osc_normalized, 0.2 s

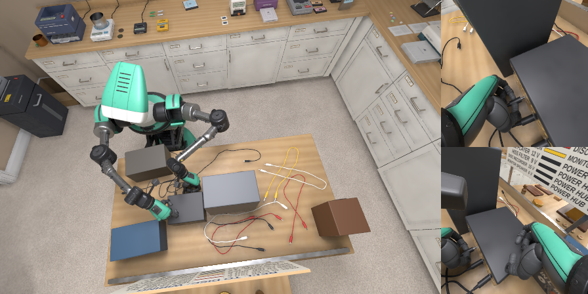R 663 177 104, -19 29 -94, 82 57 1, 13, tips 18 27 103, 18 65 105, 6 44 72, -10 40 64, -21 40 58. L 574 252 31, 38 -28 -88, -4 -96 29, 0, tips 18 -35 106, 18 -57 108, 7 -45 62, -10 -43 56, -22 -42 51. Base. Camera 835 443 1110, -43 0 -90, 11 99 -5

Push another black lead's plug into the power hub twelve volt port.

[0.000, 0.000, 0.000, 0.000, 0.000, 0.000, 0.67, 0.000, 0.000, 0.000, 0.000, 0.000, 0.000, 0.000, 0.000, 0.000, 0.000, 0.000, 0.000, 0.000, 0.000, 0.000, 0.028, 0.001, 0.001, 0.001, 0.003, 0.012, 1.00, 0.000, 0.000, 0.000, 0.000, 0.000, 0.000, 0.000, 0.000, 0.000, 0.000, 0.000, 0.000, 0.000, 0.000, 0.000, 0.000, 0.000, 0.000]
